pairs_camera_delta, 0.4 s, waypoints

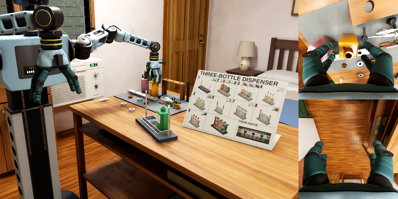R -286 -22 845, -1 95 31, 74 -20 64, 112, tips 19 -66 131, 19 66 131, -19 66 131, -19 -66 131. L 30 -127 1807, 0 95 31, 46 27 -85, 69, tips 19 42 131, 19 -43 131, -19 -42 131, -19 43 131. Base. Camera 548, 1 -95 -31

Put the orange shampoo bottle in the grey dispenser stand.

R: position x=+0 y=+0 z=+0 rotation rx=+0.0 ry=+0.0 rz=-0.1 | L: position x=-1 y=+25 z=+7 rotation rx=+0.1 ry=+0.1 rz=-0.2 grip=+1 thumb thumb_x=+0 thumb_y=+0 thumb_z=+0 index index_x=+0 index_y=+0 index_z=+0 middle middle_x=+0 middle_y=+0 middle_z=+0 ring ring_x=+0 ring_y=+0 ring_z=+0 | base forward=+0 left=+0 turn_left=+0.0
